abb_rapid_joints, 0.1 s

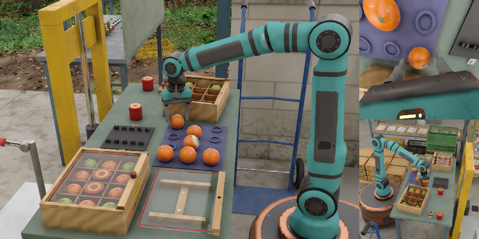R joints 9 0 112 0 68 52, 626 -88 848, 0 0 -100, 87 49 0, 68. Base. Camera 225 1265 1570, 25 -85 -46, -96 -27 -2
MoveAbsJ [8.9,-0.1,111.9,0.1,68.2,52.1], vmax, fine, tool0;
g_MoveTo 67.9;
Set_base [0.0,0.0,0.0];

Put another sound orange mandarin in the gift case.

MoveAbsJ [8.8,-0.3,112.1,0.0,67.8,51.6], vmax, fine, tool0;
g_MoveTo 51.9;
Set_base [0.1,0.2,0.0];
